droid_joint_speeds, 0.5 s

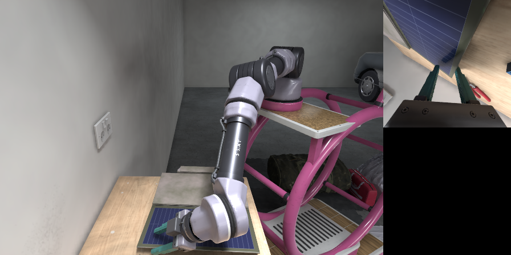R joints -31 84 16 46 137 -89 -64, 926 216 28, 39 -63 -67, 46 76 -46, 40. Camera 1078 713 552, -42 -83 -37, -89 46 -1

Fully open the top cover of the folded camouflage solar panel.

[0.00, 0.00, 0.00, 0.00, 0.00, 0.00, 0.00, 0.50]
